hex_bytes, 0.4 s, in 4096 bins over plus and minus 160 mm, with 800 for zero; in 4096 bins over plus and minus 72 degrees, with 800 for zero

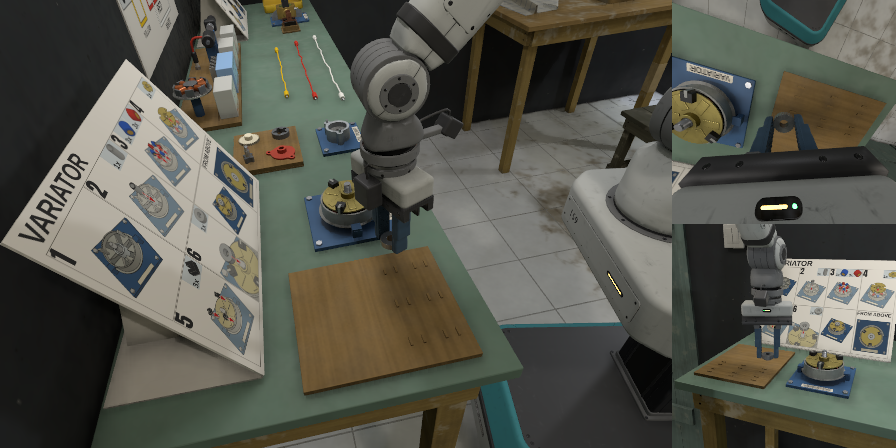R 42 398 422, 1 100 0, 53 -1 -85, 29. Camera 451, -6 66 75, 100 9 0

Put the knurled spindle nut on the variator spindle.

8734AE6CB7F67FF54EFF2
